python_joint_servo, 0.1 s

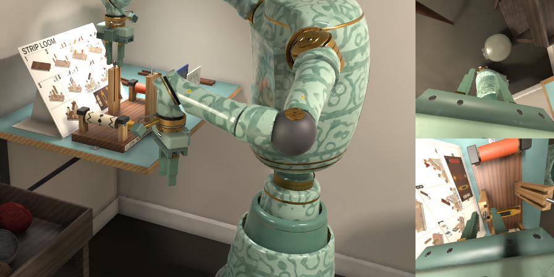R joints -51 136 47 87 137 -84 -4, 546 -324 200, 0 0 -100, -86 51 0, 29. L joints 65 65 -60 116 116 -115 100, 431 325 124, 0 0 -100, 26 -97 0, 43. Torso joints 292. Base. Camera 568 1489 741, -17 -90 -40, -98 16 7
right.servo_j([-0.898, 2.367, 0.826, 1.524, 2.391, -1.469, -0.070])
right.gripper.move(0.029)
left.servo_j([1.136, 1.143, -1.048, 2.027, 2.016, -2.014, 1.740])
left.gripper.move(0.043)
torso.move(0.292)
base.move(0.000, 0.000, 0.000)

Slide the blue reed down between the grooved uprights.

right.servo_j([-0.784, 2.351, 0.784, 1.548, 2.471, -1.538, 0.045])
left.servo_j([1.137, 1.142, -1.049, 2.028, 2.017, -2.015, 1.742])
